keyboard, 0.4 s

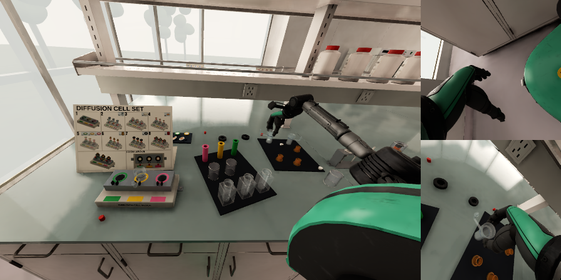R 343 345 644, 1 100 1, -3 -1 100, 34, tips 15 22 124, 24 73 125, 7 71 125, -10 42 57, -22 41 51. L -312 926 -182, -7 98 -20, 47 -14 -87, 96, tips 15 12 123, 21 -106 124, 4 -106 125, -13 -107 122, -28 -104 102. Base. Head -32 28. Camera 1345, 3 54 84, 100 -5 0

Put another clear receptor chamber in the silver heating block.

R> a84 r28 s30 q17 x15 ring -1 1 -1
